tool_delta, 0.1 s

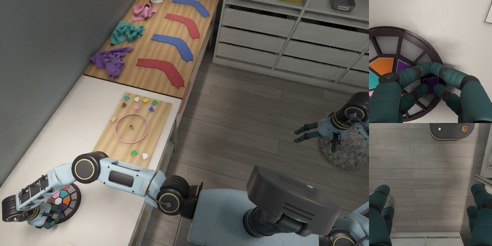R 504 700 338, 0 100 0, -96 0 28, 112, tips 19 -66 131, 19 66 131, -19 66 131, -19 -66 131. L -533 978 104, 8 100 -2, -16 -1 -99, 0, tips 19 5 129, 19 -6 128, -19 -11 130, -19 12 130. Base. Camera 1791, 2 86 50, 100 -2 0

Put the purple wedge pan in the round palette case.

R500500500500500500500 L500500496500500500526t500518502i500482502m500488501r500511501 B500500500
